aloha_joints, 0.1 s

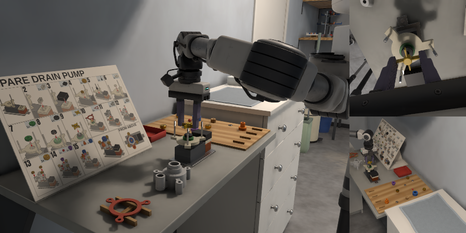R joints -68 104 76 125 71 93 48, 615 17 116, 1 0 -100, 95 -31 0, 39. Torso joints 613. Base. Camera 419 858 363, 26 -93 -26, -96 -27 1
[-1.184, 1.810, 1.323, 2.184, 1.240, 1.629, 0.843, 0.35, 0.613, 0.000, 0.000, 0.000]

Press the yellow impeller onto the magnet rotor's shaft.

[-1.187, 1.804, 1.333, 2.192, 1.250, 1.623, 0.842, 0.27, 0.613, 0.000, 0.000, 0.000]
